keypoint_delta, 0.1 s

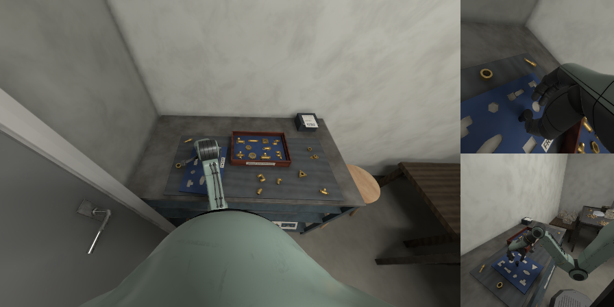R -137 646 454, -1 100 4, -31 -4 95, 39, tips 19 27 149, 30 85 149, 8 85 150, -13 49 80. Base. Camera 1544, 0 80 60, 100 0 0

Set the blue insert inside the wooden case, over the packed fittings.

R500501500499500505502501496t500501500i500500500m500498500r500500499 B500500500
